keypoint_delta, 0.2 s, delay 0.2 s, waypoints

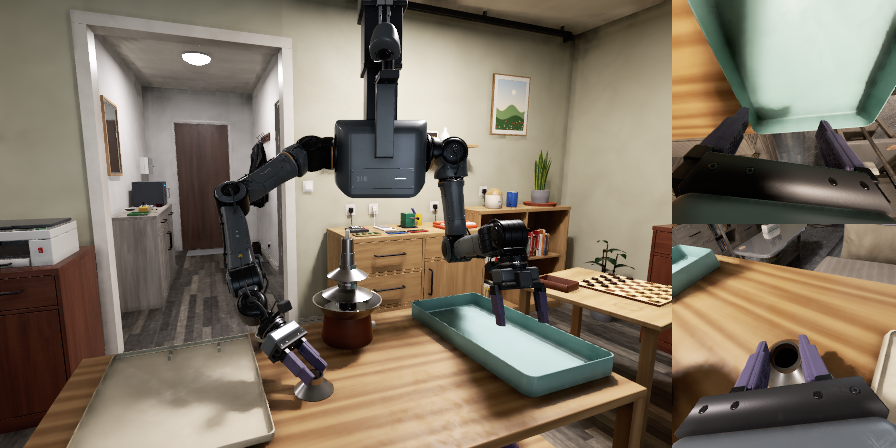R -50 430 713, 73 53 -44, -51 0 -86, 41. L 448 350 803, 6 95 -30, 100 -5 5, 94. Base. Camera 473, 0 14 99, 100 0 0

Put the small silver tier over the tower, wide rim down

R500480500494500489506500511 L500500500 B500500500
